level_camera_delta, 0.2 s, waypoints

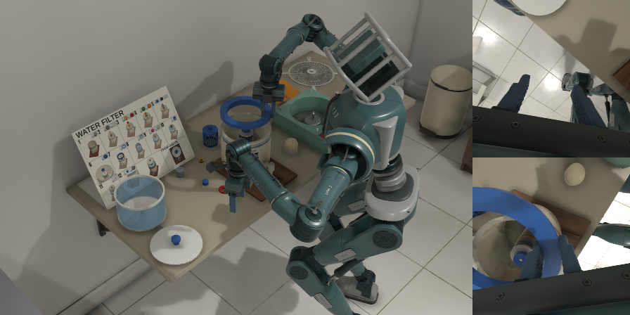R 122 1345 1844, 0 100 0, 98 0 -18, 25. L 10 1372 1413, -1 100 0, 34 0 94, 64. Base. Camera 2297, 0 64 76, 100 0 0

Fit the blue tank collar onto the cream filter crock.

R503504470500491500493 L500500500 B500500500
